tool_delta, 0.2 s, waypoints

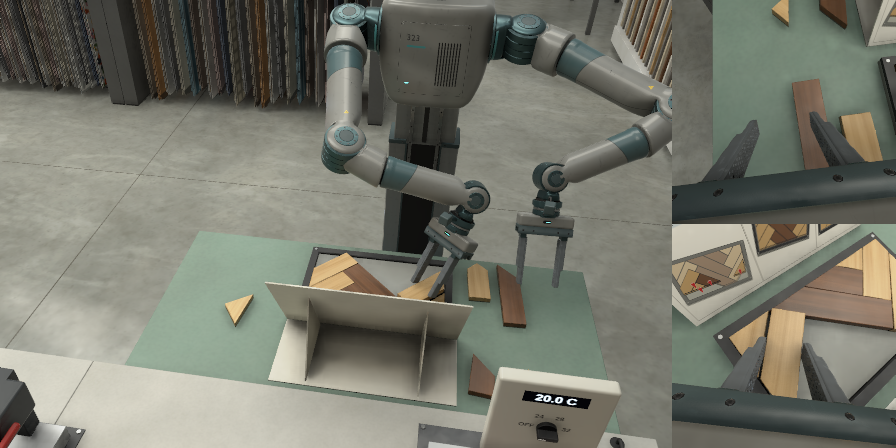R 230 1063 1127, -41 86 -29, -58 -1 81, 54. L 506 1031 1113, -7 88 -46, -99 0 13, 76. Base. Camera 1953, 0 61 79, 100 0 0

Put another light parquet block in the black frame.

R498498505500500500494 L500500500500500500500 B500500500
